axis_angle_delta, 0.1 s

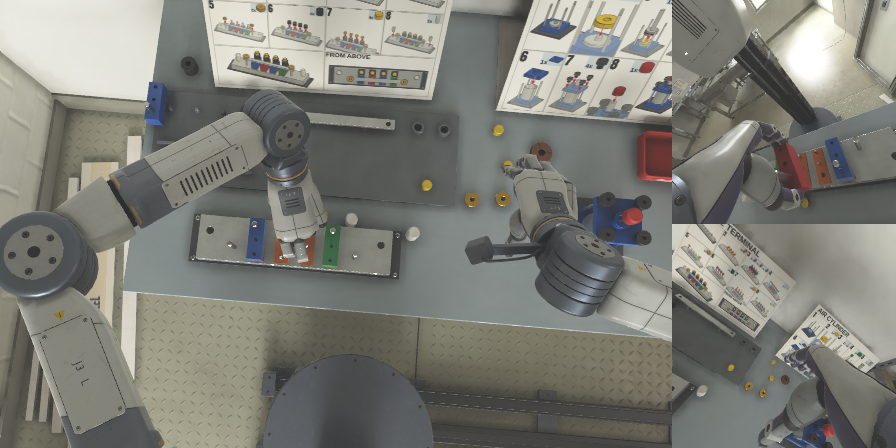R 498 -162 264, 0 0 -100, 100 1 0, 96, tips 15 -12 123, 21 106 124, 4 106 125, -13 107 122, -28 104 102. L 463 158 154, 1 -1 -100, 96 29 0, 66, tips 15 -6 125, 24 -88 125, 6 -88 125, -10 -43 56, -22 -42 51. Camera 325 86 1078, 16 0 -99, 9 -100 1

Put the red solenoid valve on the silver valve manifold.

right position: 0.0 0.0 0.0; thumb: 0.0 0.0 0.0; index: 0.0 0.0 0.0; middle: 0.0 0.0 0.0; ring: 0.0 0.0 0.0; little: 0.0 0.0 0.0
left position: -1.5 1.8 -3.2; rotation: 0.03 0.04 -1.00 13.8; gripper: 5.2; thumb: 0.2 -2.5 -0.2; index: -0.1 1.4 0.0; middle: 0.0 1.2 -0.1; ring: 0.0 0.1 0.0; little: 0.0 0.0 0.0
